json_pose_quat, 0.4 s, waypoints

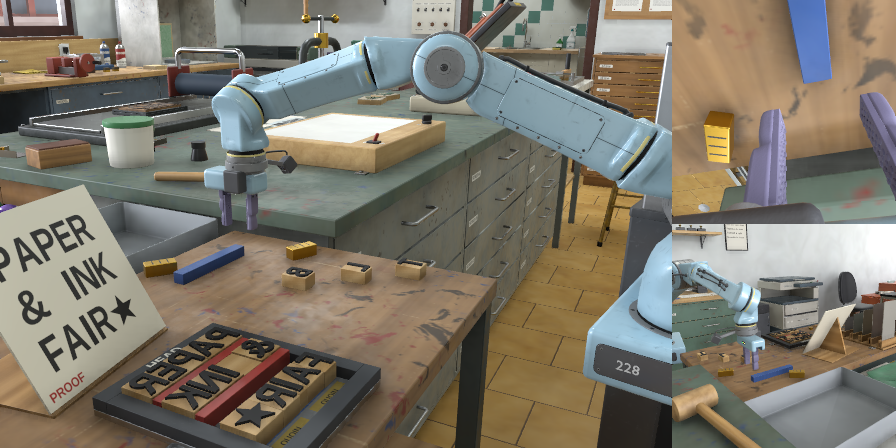R 324 -635 64, 0 1 -100, 15 -99 -1, 42. Base. Camera 1044 132 388, -74 -60 -30, -63 78 0
{"arm": {"position": [0.324, -0.635, 0.064], "rotation": [0.006, -0.997, -0.075, -0.002], "gripper": 0.042}, "base": [0.000, 0.000, 0.000]}

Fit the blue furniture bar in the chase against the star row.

{"arm": {"position": [0.339, -0.643, 0.043], "gripper": 0.028}}
